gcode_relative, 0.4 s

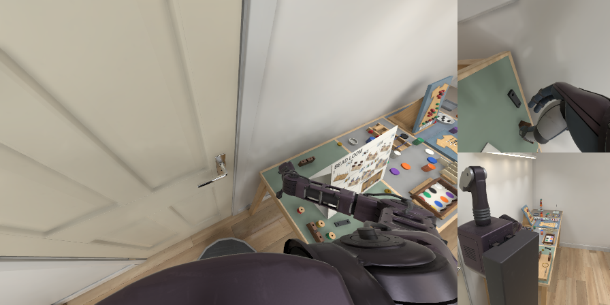R 418 -350 87, 11 -65 -75, 97 24 -6, 33, tips 13 16 104, 20 62 105, 5 62 105, -9 34 56, -18 32 50. Base. Head -8 55. Camera 122 -13 749, 57 -8 -82, -14 -99 0

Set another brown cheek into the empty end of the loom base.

G91 G1 X31.0 Y-42.7 Z-10.7 A-4.5 B-1.9 C-1.3 S33.2
